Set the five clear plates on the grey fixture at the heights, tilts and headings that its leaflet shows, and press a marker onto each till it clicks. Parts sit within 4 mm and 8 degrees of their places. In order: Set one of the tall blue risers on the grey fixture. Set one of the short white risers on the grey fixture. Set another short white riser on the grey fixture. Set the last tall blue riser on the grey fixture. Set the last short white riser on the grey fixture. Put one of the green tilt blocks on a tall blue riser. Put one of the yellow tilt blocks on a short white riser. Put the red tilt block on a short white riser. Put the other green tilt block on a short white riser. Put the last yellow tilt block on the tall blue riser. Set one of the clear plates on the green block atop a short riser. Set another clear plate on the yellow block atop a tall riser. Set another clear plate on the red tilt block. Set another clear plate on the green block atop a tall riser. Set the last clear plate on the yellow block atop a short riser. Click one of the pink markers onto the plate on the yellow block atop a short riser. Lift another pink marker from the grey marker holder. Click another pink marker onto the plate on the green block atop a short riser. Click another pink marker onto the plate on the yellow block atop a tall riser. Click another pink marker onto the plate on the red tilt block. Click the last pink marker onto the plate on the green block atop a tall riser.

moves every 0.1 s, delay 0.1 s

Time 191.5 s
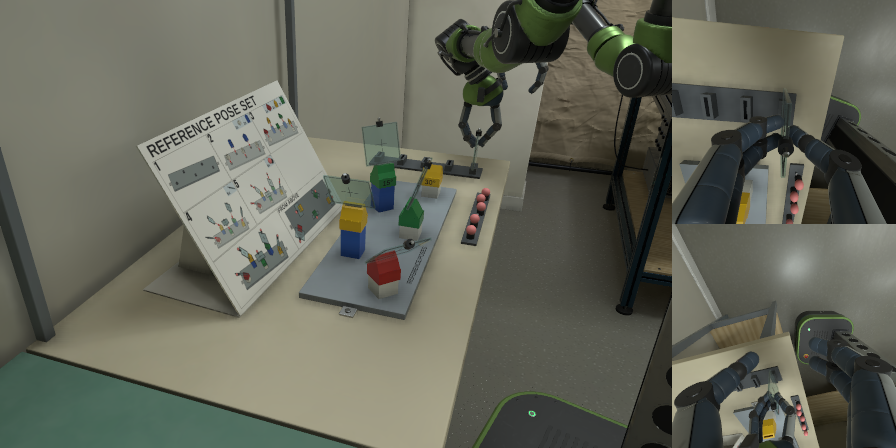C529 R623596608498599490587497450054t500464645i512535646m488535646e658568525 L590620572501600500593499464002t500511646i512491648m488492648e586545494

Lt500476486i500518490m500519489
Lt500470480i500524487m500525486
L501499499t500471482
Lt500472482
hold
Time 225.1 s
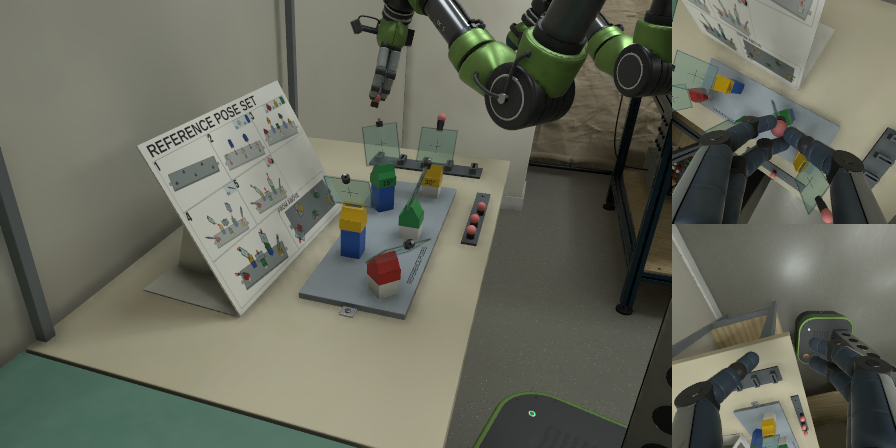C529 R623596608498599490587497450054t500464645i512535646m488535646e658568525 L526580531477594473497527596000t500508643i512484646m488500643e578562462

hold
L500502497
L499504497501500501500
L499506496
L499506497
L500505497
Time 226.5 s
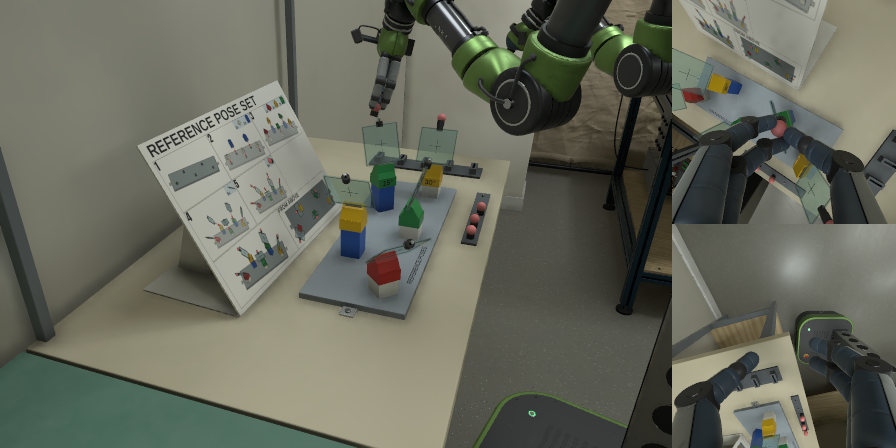C529 R623596608498599490587497450054t500464645i512535646m488535646e658568525 L526584530477594474496526596000t500508643i512484646m488500643e579563459

L502502498
L504505497
L504507496
L503507496i500523489
hold
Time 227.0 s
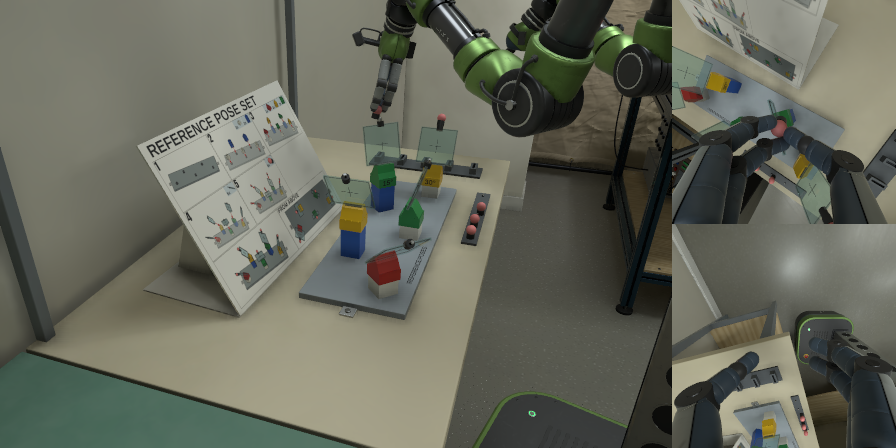C529 R623596608498599490587497450054t500464645i512535646m488535646e658568525 L527586529477594474496526596000t500508643i512484646m488500643e580564458

Li500522490m500490505
L500499499
L500494500
L499490501
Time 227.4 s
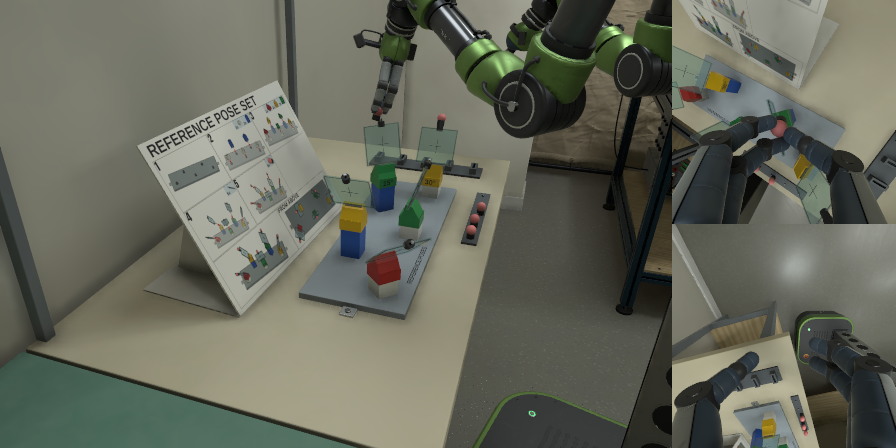C529 R623597608498599490587497450054t500464645i512535646m488535646e658568525 L527586529477594474496526596000t500508643i512484646m488500643e580564458

L499488502
L499491501
Lt500492497i500521491
hold
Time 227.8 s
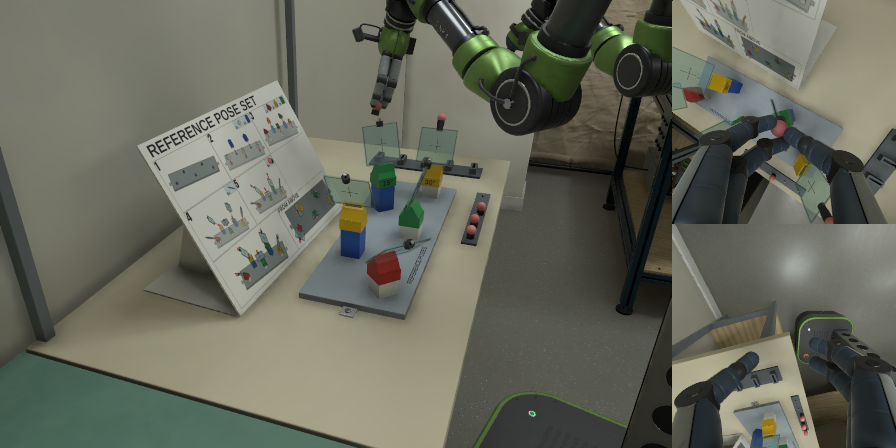C529 R623596608498599490587497450054t500464645i512535646m488535646e658568525 L527583530477594474496526596000t500508643i512484646m488500643e579563459

hold
hold
L500497500t500494497i500519492
L500495500t500495498i500518492m500490504
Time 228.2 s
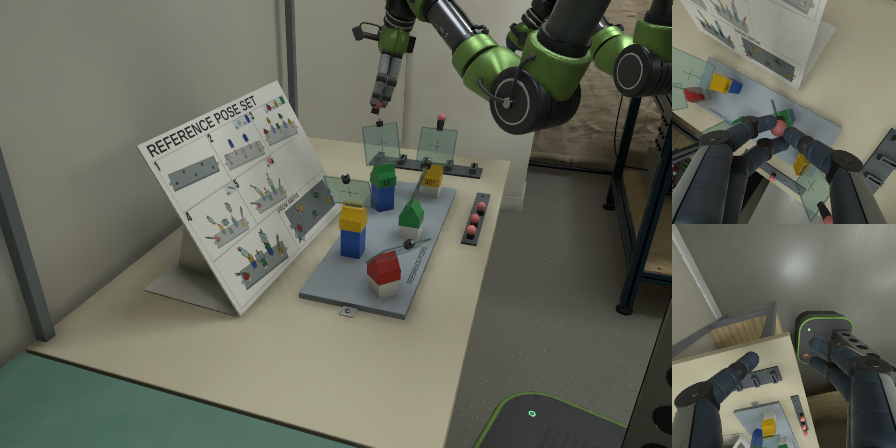C529 R623596608498599490587497450054t500464645i512535646m488535646e658568525 L527583530477594474496526596000t500508643i512484646m488500643e579563460

L500492501
L500492501i500518493m500489504
Lt500495498i500517493
L500496500
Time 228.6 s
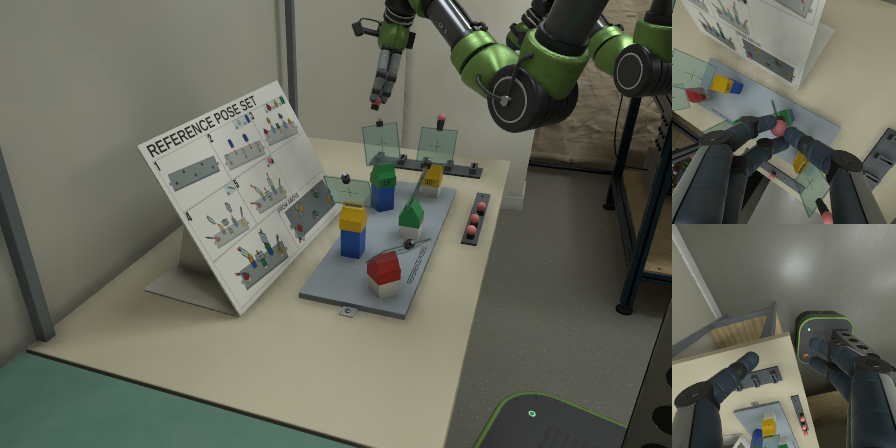C529 R623596608498599490587497450054t500464645i512535646m488535646e658568525 L526581531477594474496526596000t500508643i512484646m488500643e579563461

L500498499i500519492m500490504
hold
hold
L500501498
L500503498500500499500
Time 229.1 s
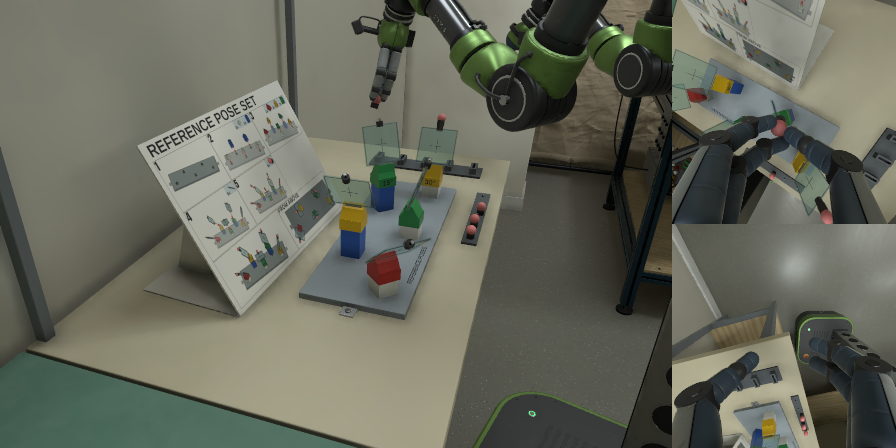C529 R623596608498599490587497450054t500464645i512535646m488535646e658568525 L526580531477594474496526596000t500508643i512484646m488500643e578562461

L501505497i500518492
L501505497
L501505497
L501505497i500519492
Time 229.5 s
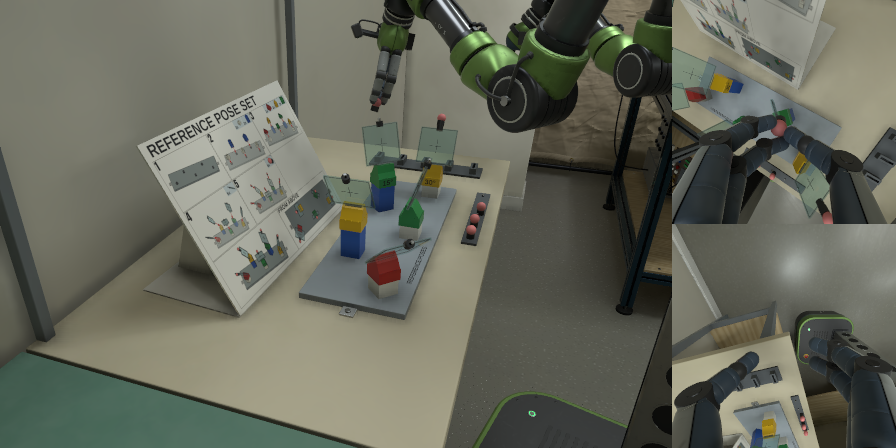C529 R623596608498599490587497450054t500464645i512535646m488535646e658568525 L526582530478594474497526596000t500508643i512484646m488499643e578563461

L501505497
L501505497
L501504497i500518492
hold
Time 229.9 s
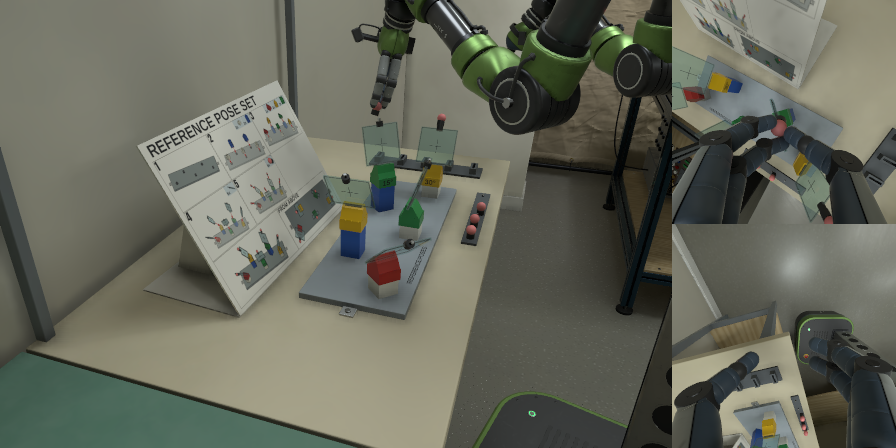C529 R623596608498599490587497450054t500464645i512535646m488535646e658568525 L527584530478594474497526596000t500508643i512484646m488500643e579563460

hold
Li500519492
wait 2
L501502498i500518492
L502505497
L502508496i500517493
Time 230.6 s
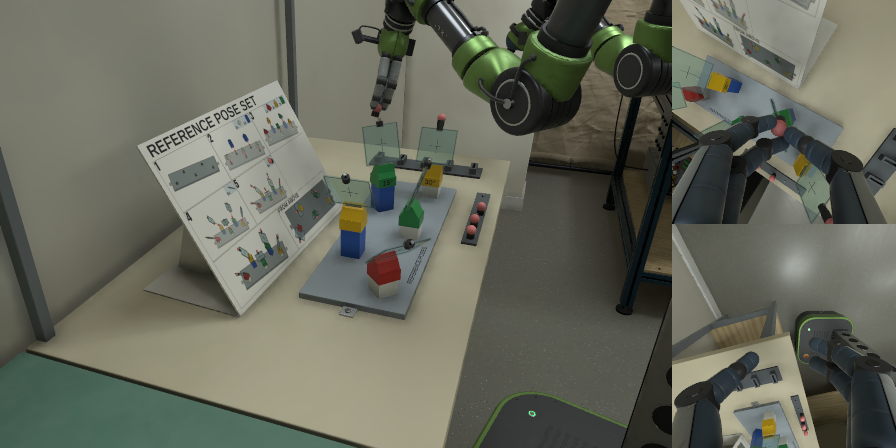C529 R623596608498599490587497450054t500464645i512535646m488535646e658568525 L527585530477594474497526596000t500508643i512484646m488500643e579563459

L502511495
Lt500494497i500518492
Lt500490495i500514497m500501499
L500505497t500488493i500515496m500502498
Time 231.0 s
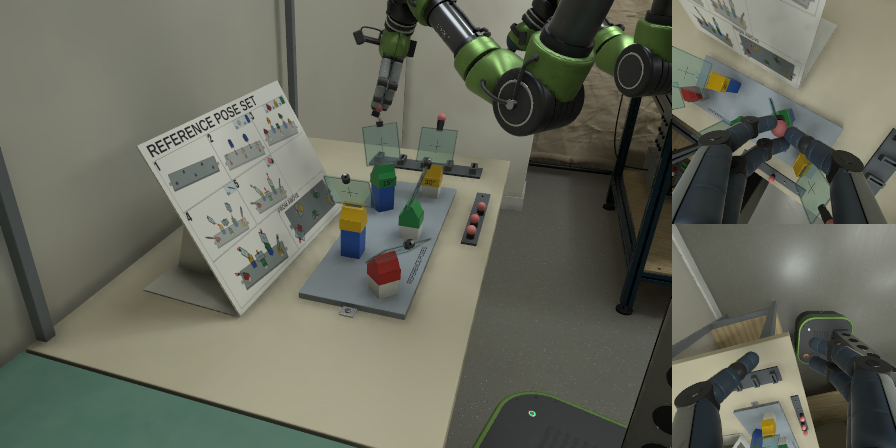C529 R623596608498599490587497450054t500464645i512535646m488535646e658568525 L527585530477594474497526597000t500509644i512484645m488500643e580563458

L499499498t500486493i500517496m500504498
L499495499t500485492i500518494m500505497
L499493500t500485492i500520493m500506497
L500493500i500521491
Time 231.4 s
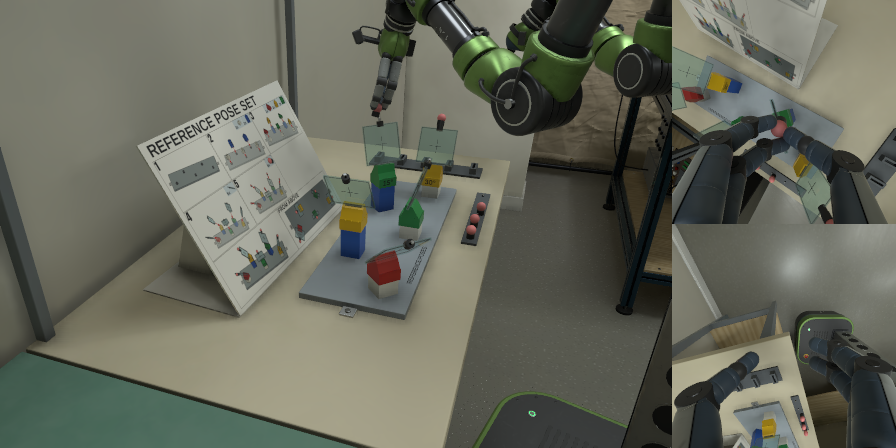C529 R623597608498599490587497450054t500464645i512535646m488535646e658568525 L527585530477594473497526596000t500508642i512484646m488501642e579563459

Lt500491496i500517494m500502500
Lt500493497i500515494m500500501
Li500515495
Lt500493497
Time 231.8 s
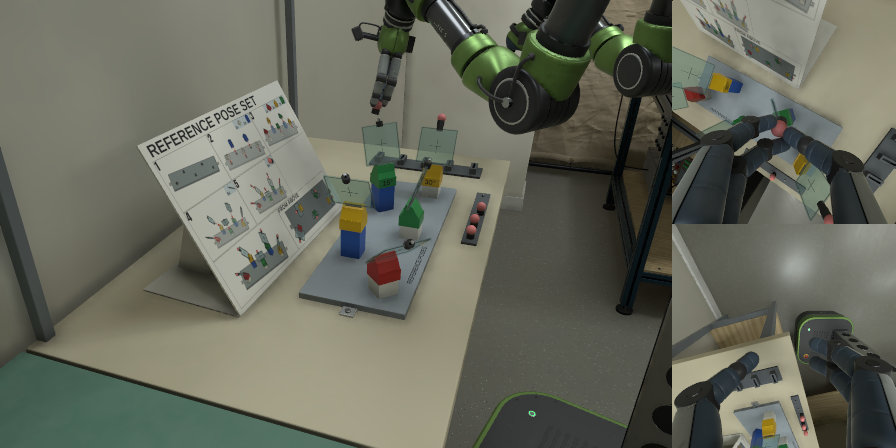C529 R623596608498599490587497450054t500464645i512535646m488535646e658568525 L527583530477594474497526596000t500508642i512484647m488501642e579563460

hold
Lt500494498i500514495m500499501
Lt500495498i500513495m500498501
L500497500m500497501
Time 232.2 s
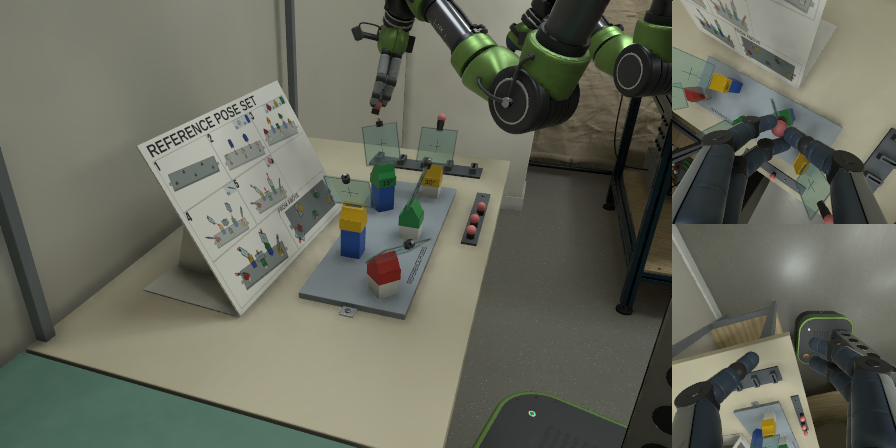C529 R623596608498599490587497450054t500464645i512535646m488535646e658568525 L527583530478594474497526596000t500508643i512484647m488501642e579563460

L500495500t500495498i500512495
L500493501t500496499
L499492501i500511496
Lm500497502
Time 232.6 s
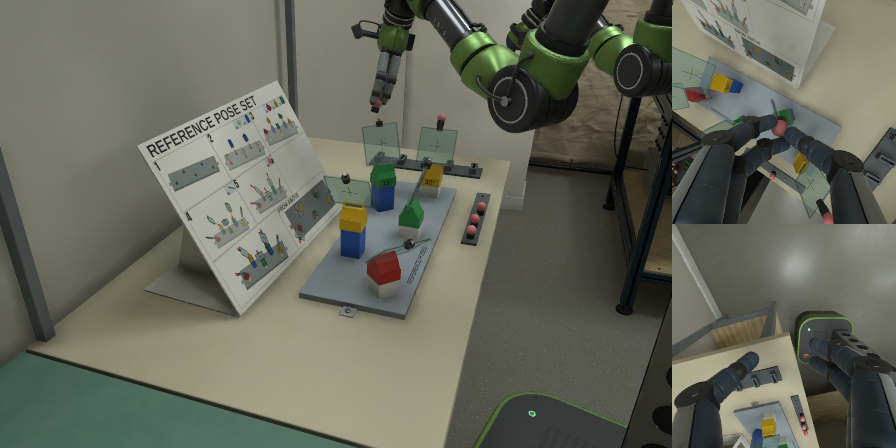C529 R623596608498599490587497450054t500464645i512535646m488535646e658568525 L526582530478594474497526596000t500509644i512485647m488500642e578562461

L500496499
hold
hold
hold
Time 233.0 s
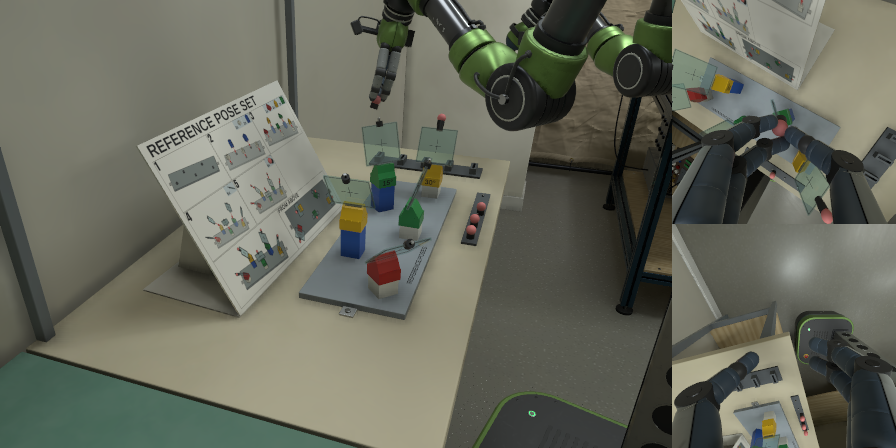C529 R623596608498599490587497450054t500464645i512535646m488535646e658568525 L526580531477594474497526596000t500509644i512485647m488500643e578562461

L501502499499500499500t500496499m500497502
L501503498
L501504498
L501505497t500498499i500508497m500496501
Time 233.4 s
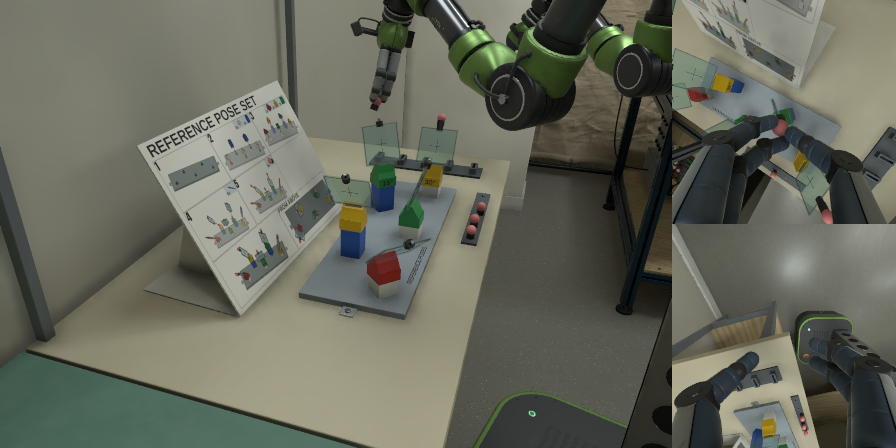C529 R623596608498599490587497450054t500464645i512535646m488535646e658568525 L526581531478594473497527596000t500509644i512485647m488500644e578562462

L501505497t500499500i500507498m500495502
L501505497
L501505497m500499501
L501505497t500502501i500500501m500494501
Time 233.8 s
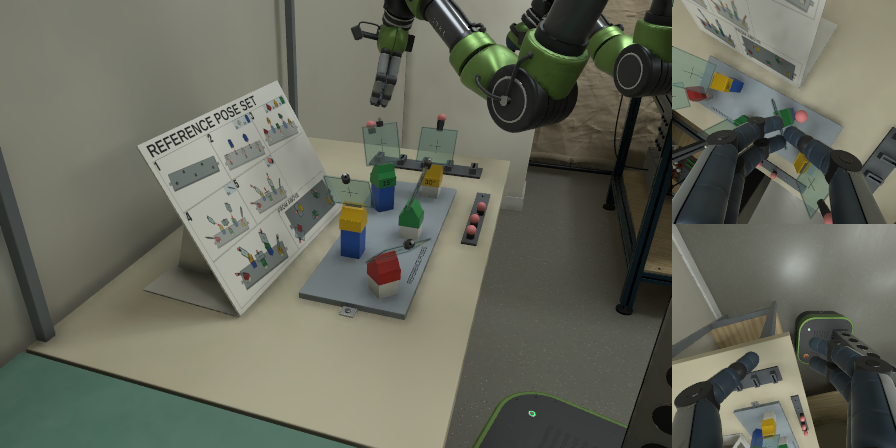C529 R623596608498599490587497450054t500464645i512535646m488535646e658568525 L527583530478594473497527596000t500509644i512491645m488496645e578563461

L501504498m500495501
hold
Li500499501
hold
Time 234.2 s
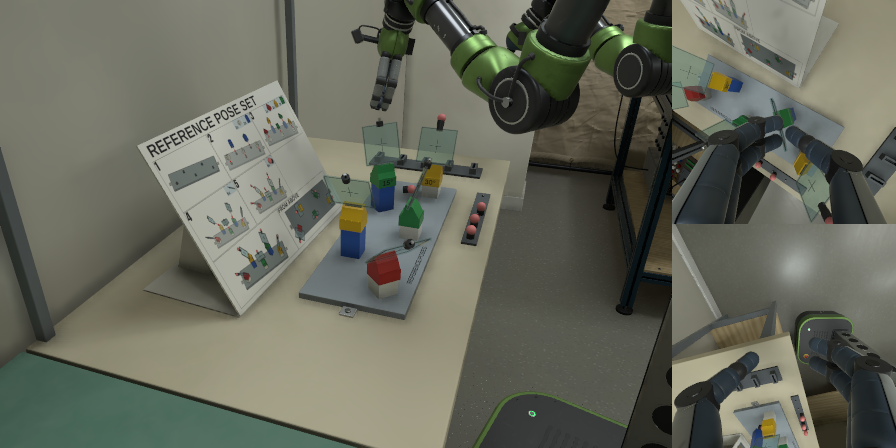C529 R623596608498599490587497450054t500464645i512535646m488535646e658568525 L527584530478594473497527596002t500510645i512490646m488491646e579563460

hold
hold
hold
hold
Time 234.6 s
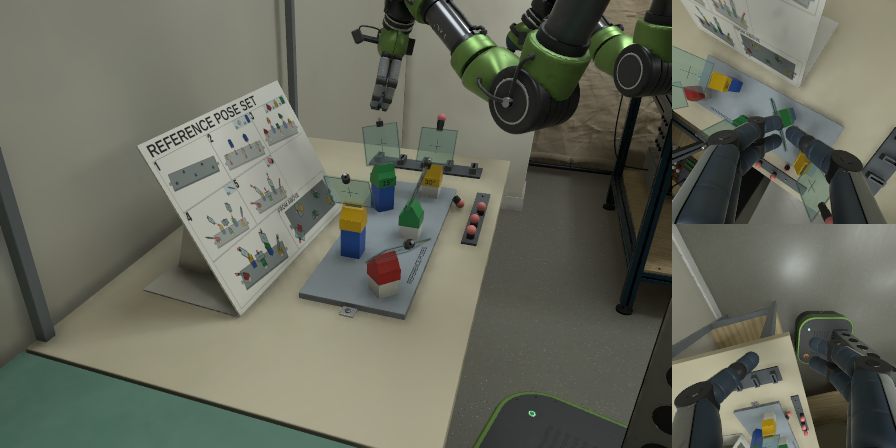C529 R623596608498599490587497450054t500464645i512535646m488535646e658568525 L527584530478594473497527596003t500510645i512490647m488491646e579563460

hold
hold
L500496499
L499493500
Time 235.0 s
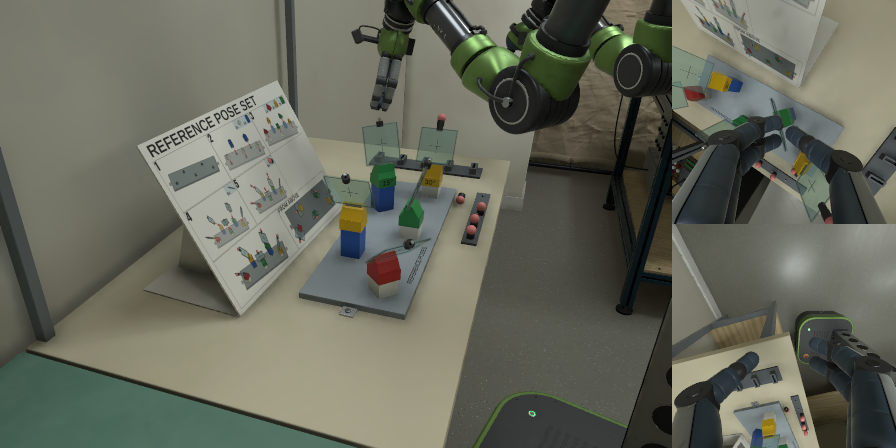C529 R623596608498599490587497450054t500464645i512535646m488535646e658568525 L527584530478594473497527596003t500510645i512490647m488491646e579563460

L499491501
L499492501
hold
hold
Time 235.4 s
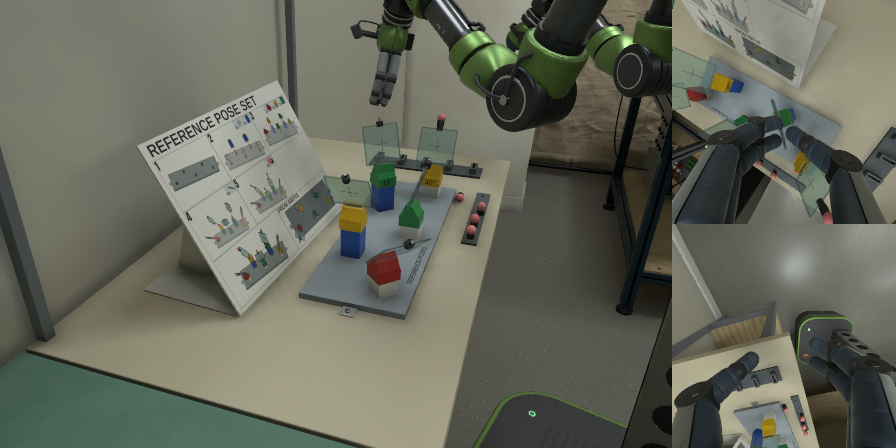C529 R623596608498599490587497450054t500464645i512535646m488535646e658568525 L526582531478594473497527596003t500510645i512490647m488491646e578562461

hold
hold
hold
L500499499500500501500
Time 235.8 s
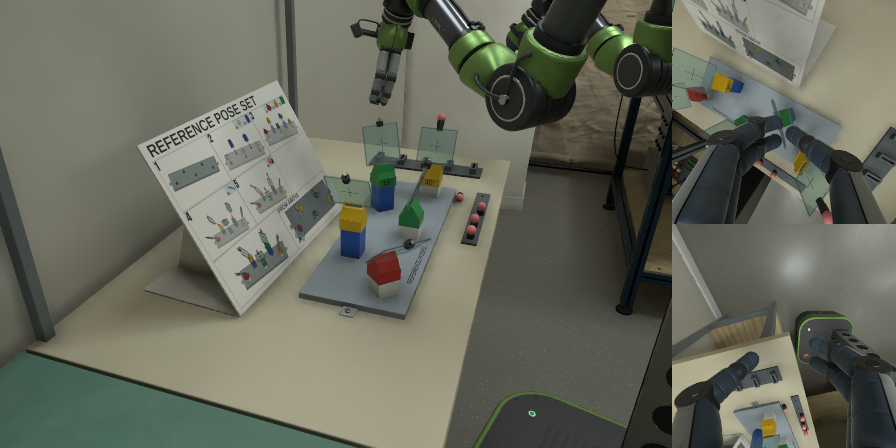C529 R623596608498599490587497450054t500464645i512535646m488535646e658568525 L526582531478594473497527596003t500510645i512490647m488491646e578562461

L499497500500499505500
L498494501501498510500
L497492501502496518500
L497491501503494524500
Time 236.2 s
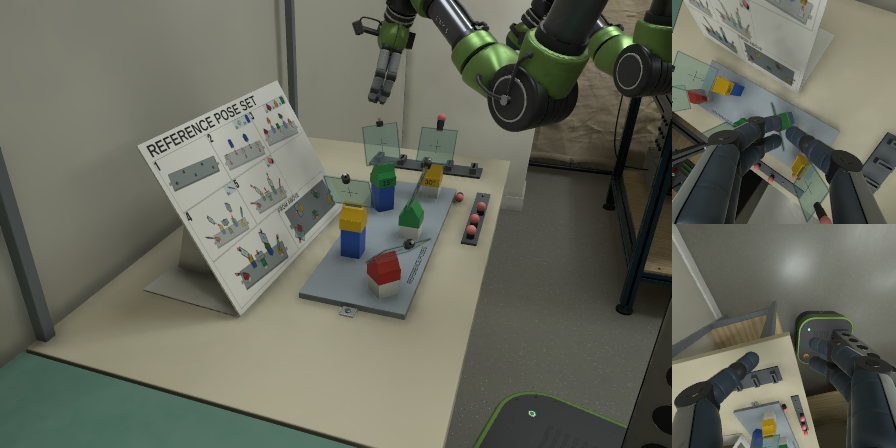C529 R623597608498599490587497450054t500464645i512535646m488535646e658568525 L526581531472592473494526596003t500510645i512490647m488491646e579562461

L497494500503494527500
L498499499503494528500
L499504498503495524500
L500507497502497518500
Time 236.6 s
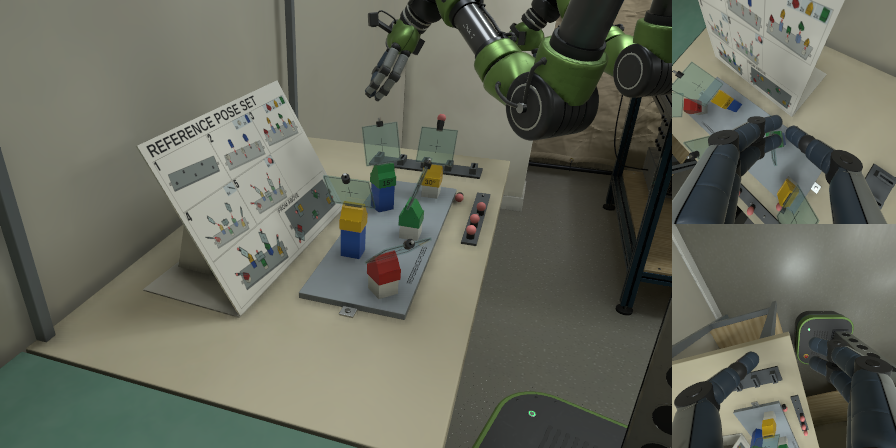C529 R623596608498599490587497450054t500464645i512535646m488535646e658568525 L524579532448581473480519596003t500510645i512490647m488491646e585565457

L500506497501499511500
hold
hold
hold
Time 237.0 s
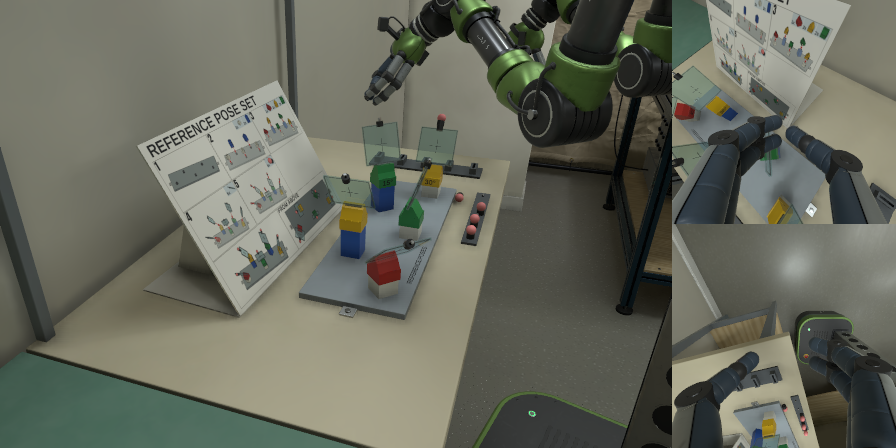C529 R623596608498599490587497450054t500464645i512535646m488535646e658568525 L524581531439574473476514596003t500510645i512490647m488491646e588566452

hold
L501503497
L500506496501499499500
L500507496
L500506496
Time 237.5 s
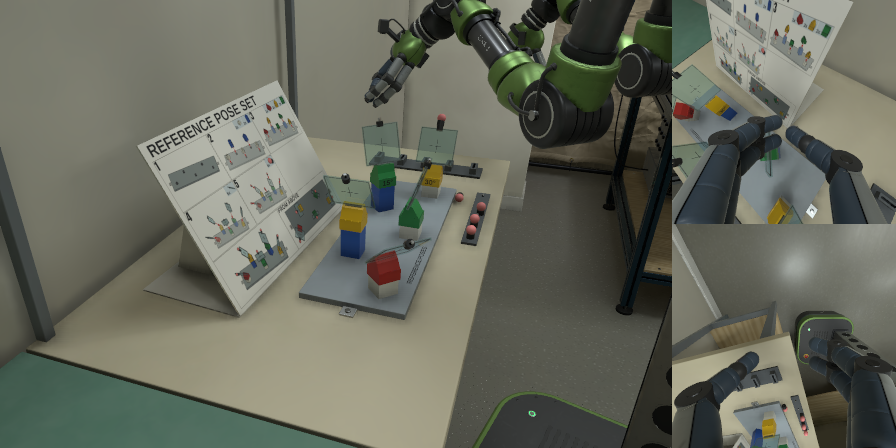C529 R623596608498599490587497450054t500464645i512535646m488535646e658568525 L524582531439574473476514596003t500510645i512490647m488491646e588566451

L501506496500500500500
L501506497
L502506497
L502505497
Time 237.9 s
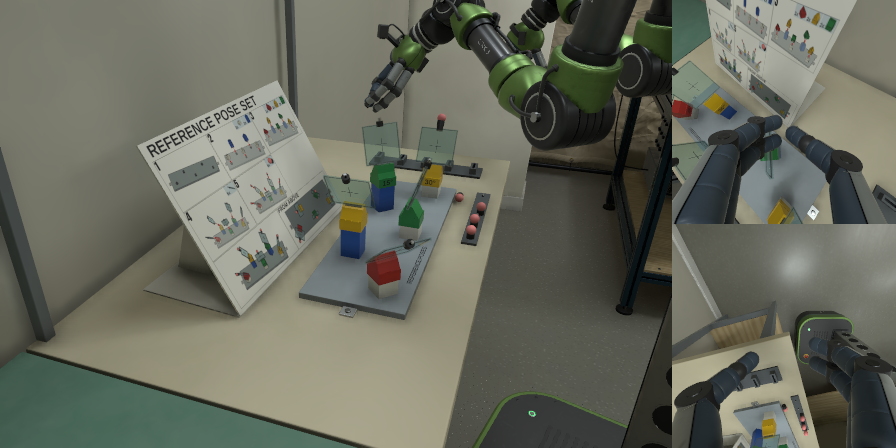C529 R623596608498599490587497450054t500464645i512535646m488535646e658568525 L524584530439575473475514596003t500510645i512490647m488491646e589566450

hold
L500501498
hold
hold
hold
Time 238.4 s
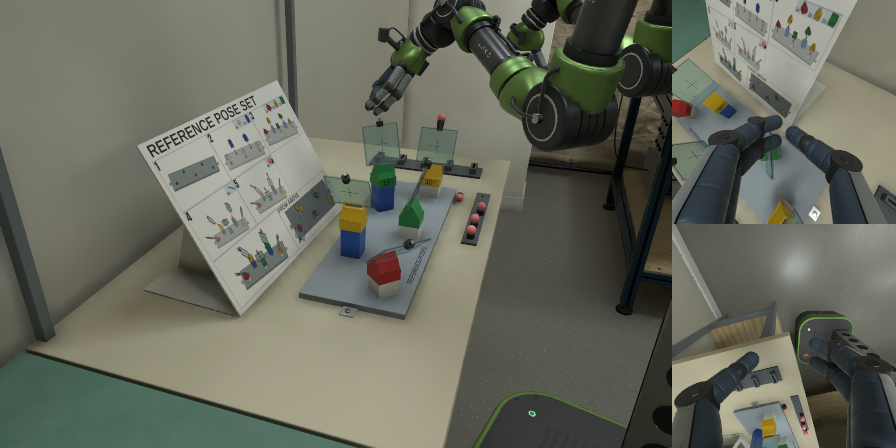C529 R623596608498599490587497450054t500464645i512535646m488535646e658568525 L524585529439575473475514596003t500510645i512490647m488491646e589567449

hold
hold
L500499499
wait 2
L502503498
L503506497
L503509496
L502508496
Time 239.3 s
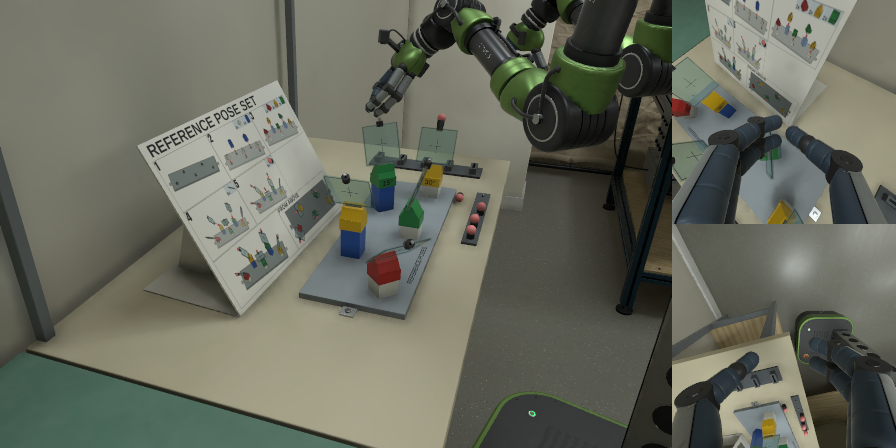C529 R623596608498599490587497450054t500464645i512535646m488535646e658568525 L524587529439575473475514596003t500510645i512490647m488491646e589567449

L502507496m500499501
L502505497m500497502
L500500499
L499495500m500495503
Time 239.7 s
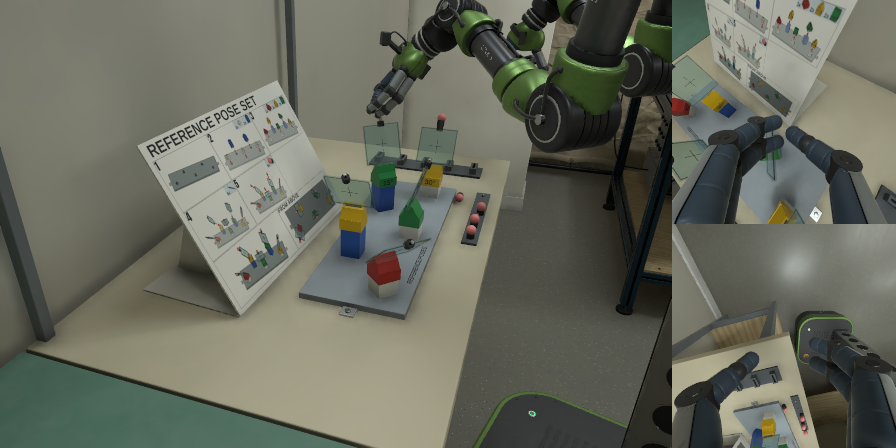C529 R623596608498599490587497450054t500464645i512535646m488535646e658568525 L525587529439574474475514596002t500510645i512490647m488493645e589567448

L498492501m500495503
L499489501m500496502
L500490501m500499500
Lm500501499
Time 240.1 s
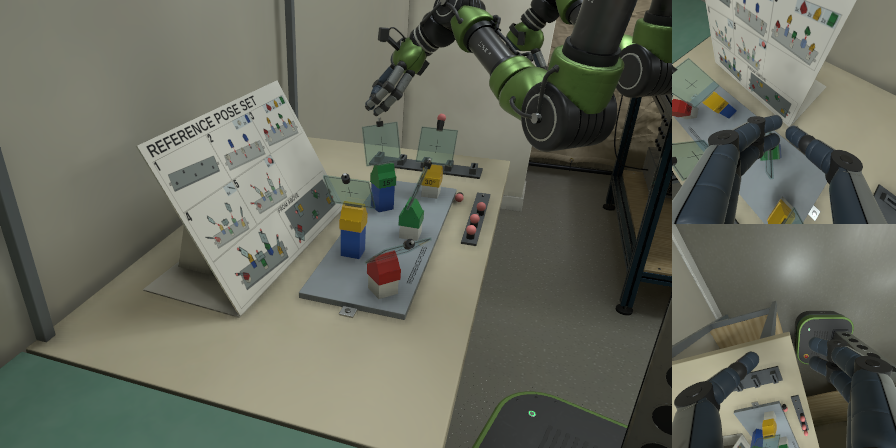C529 R623597608498599490587497450054t500464645i512535646m488535646e658568525 L524585530439575473475514596004t500510645i512490647m488488648e589567449

hold
hold
hold
L499498499
L499495500
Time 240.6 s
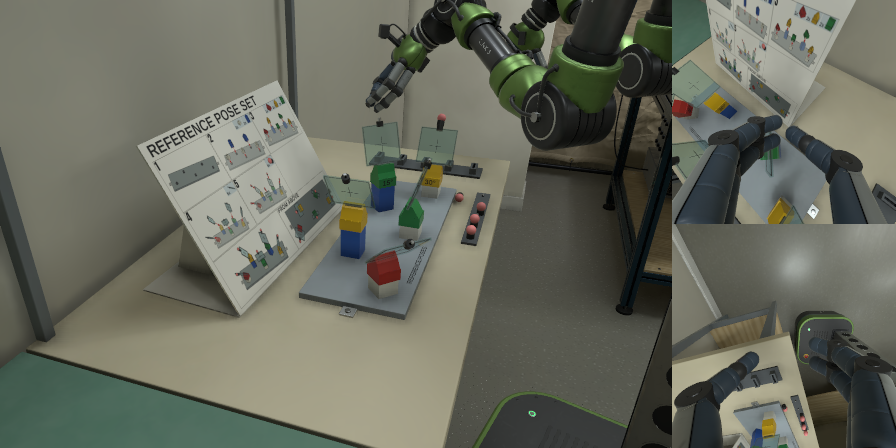C529 R623596608498599490587497450054t500464645i512535646m488535646e658568525 L524584530439575473475514596004t500510645i512490647m488490647e589566450

L499493500
L500492500
L500494500
hold
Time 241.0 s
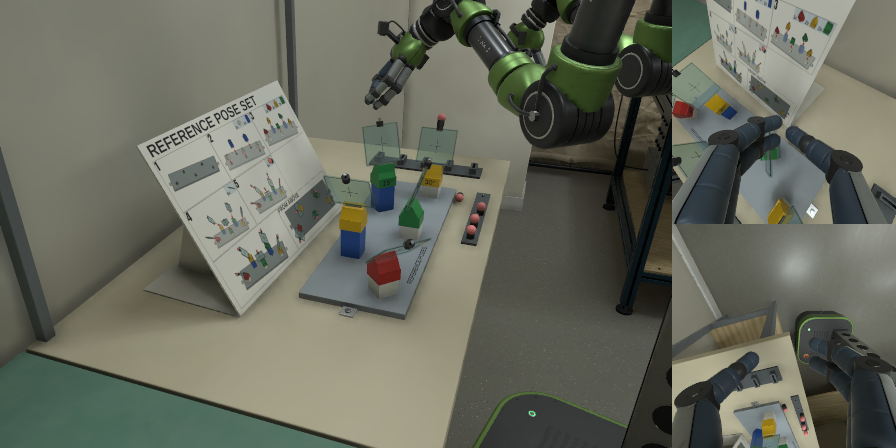C529 R623596608498599490587497450054t500464645i512535646m488535646e658568525 L524582530439575473475514596004t500510645i512490647m488490647e588566451

hold
hold
L506495497501503497500t500505500i500496500m500496500
L513492496502507493500t500513500i500488500m500488500
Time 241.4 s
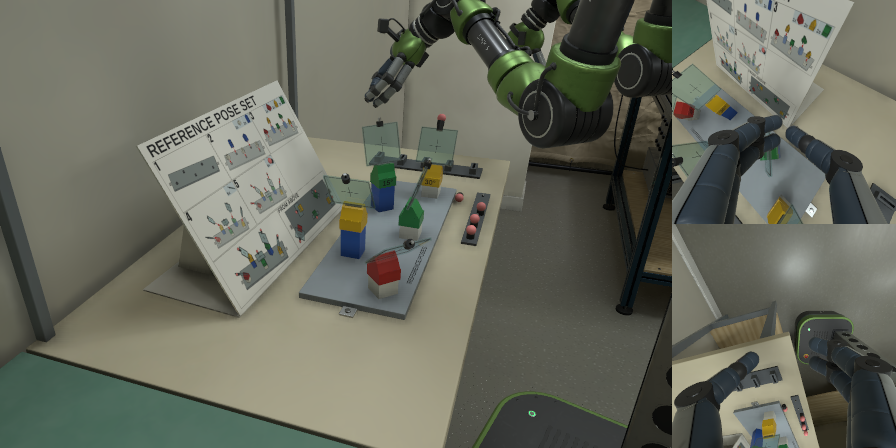C529 R623596608498599490587497450054t500464645i512535646m488535646e658568525 L524581531439575473476514596004t500511645i512490647m488489647e588566451

L526496492502512488500t500513500i500488500m500488500
L539506489502516484500
L549518486502519481500
L555528484502519480500
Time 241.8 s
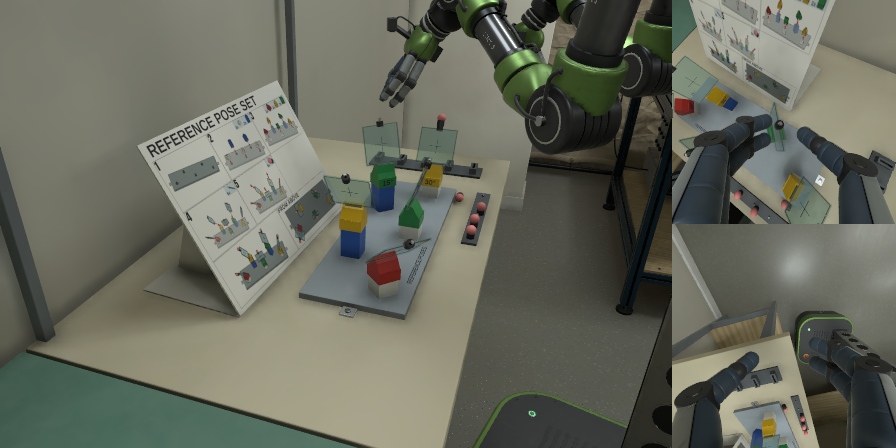C529 R623597608498599490587497450054t500464645i512535646m488535646e658568525 L533582529447583483491515599028t500524645i512478647m488478647e589567447

L557536483501519481500
L557541482501518481500
L555544482501517481500
L554547482500517481500
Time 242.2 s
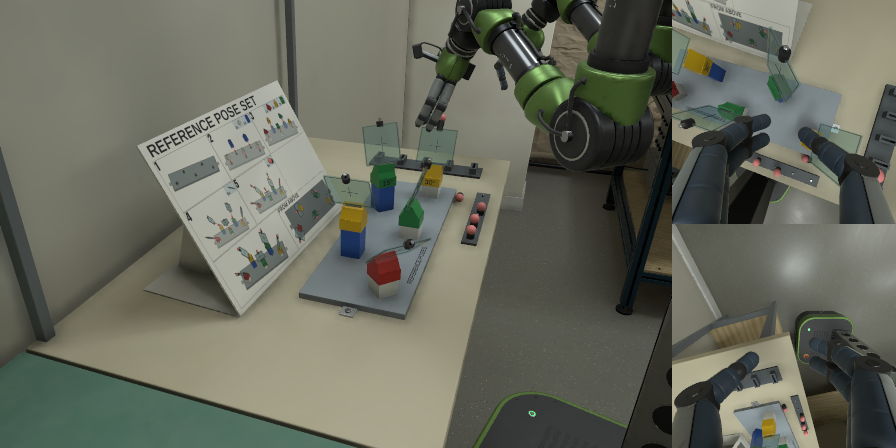C529 R623596608498599490587497450054t500464645i512535646m488535646e658568525 L552594524464593494516513598030t500524645i512477647m488477647e594568434

L553549482500516481500
L551551483500516482500
L546551484500515482500
L540550486500515483500
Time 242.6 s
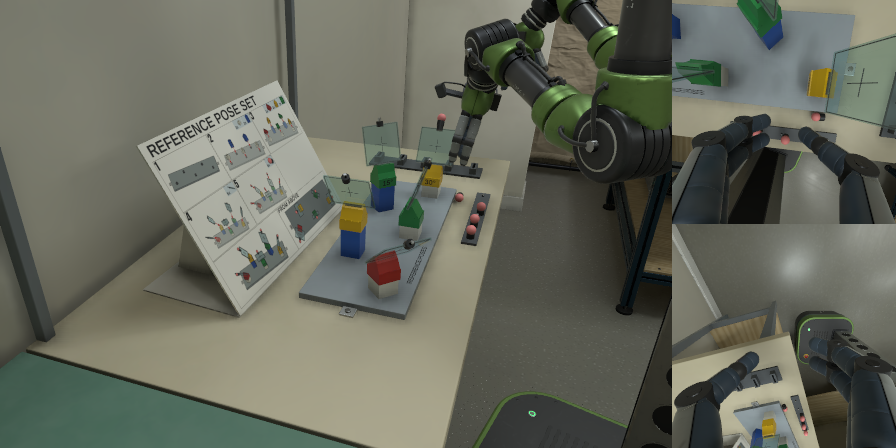C529 R623596608498599490587497450054t500464645i512535646m488535646e658568525 L570610518483599498537508593030t500524645i512477647m488477647e598567422

L530542489501512486500
L521533492501509489500
L512520496
hold
